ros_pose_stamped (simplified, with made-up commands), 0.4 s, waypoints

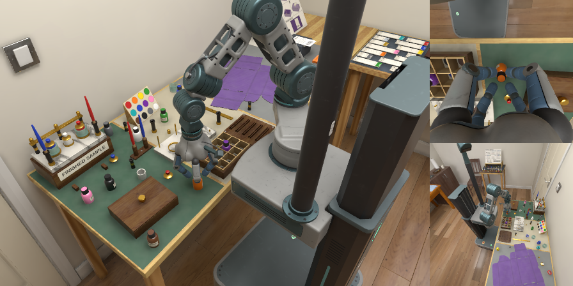R 285 198 831, 0 0 -100, 65 76 -1, 31, tips 0 -25 157, 25 0 157, 0 25 157, -25 0 157. Base. Camera -266 662 1595, 53 -53 -67, -73 -68 -3
pose: {position: {x: 0.2847, y: 0.1980, z: 0.8306}, orientation: {x: -0.343, y: -0.939, z: 0.003, w: 0.001}}
gripper: {position: 0.0313}
thumb: {thumb_x: 0.0000, thumb_y: -0.0251, thumb_z: 0.1572}
index: {index_x: 0.0251, index_y: 0.0000, index_z: 0.1574}
middle: {middle_x: 0.0000, middle_y: 0.0252, middle_z: 0.1575}
ring: {ring_x: -0.0252, ring_y: 0.0000, ring_z: 0.1575}
base: {forward: 0.0000, left: 0.0000, turn_left: 0.000}

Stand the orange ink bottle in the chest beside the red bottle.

pose: {position: {x: 0.2846, y: 0.1978, z: 0.8161}, orientation: {x: -0.343, y: -0.939, z: 0.002, w: 0.001}}
gripper: {position: 0.0175}
thumb: {thumb_x: 0.0000, thumb_y: -0.0182, thumb_z: 0.1573}
index: {index_x: 0.0169, index_y: 0.0000, index_z: 0.1574}
middle: {middle_x: 0.0000, middle_y: 0.0170, middle_z: 0.1575}
ring: {ring_x: -0.0170, ring_y: 0.0000, ring_z: 0.1575}
